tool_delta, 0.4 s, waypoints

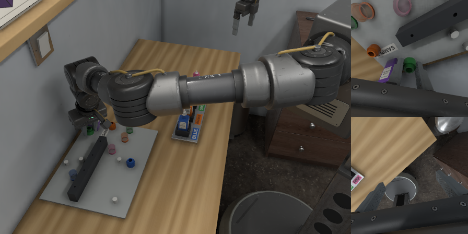R 308 611 1231, 0 100 0, 68 0 73, 110. L -275 756 736, -15 97 20, -80 0 -60, 26. Base. Camera 815, 2 68 73, 100 -3 0

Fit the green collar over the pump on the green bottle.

R499501500 L495426441500500500490 B500500500
